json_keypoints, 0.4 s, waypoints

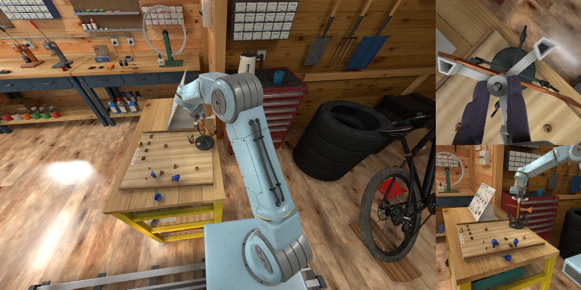R 662 180 237, 43 -32 -85, -59 -81 1, 21. Base. Camera 18 175 709, 67 -8 -74, -11 -99 0
{"arm": {"points": [611.5, 218.3, 338.1, 674.5, 196.3, 236.4, 650.5, 163.6, 236.7]}, "base": [0.0, 0.0, 0.000]}

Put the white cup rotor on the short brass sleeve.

{"arm": {"points": [611.6, 218.4, 329.7, 668.5, 187.9, 228.1, 656.6, 171.8, 228.2]}}
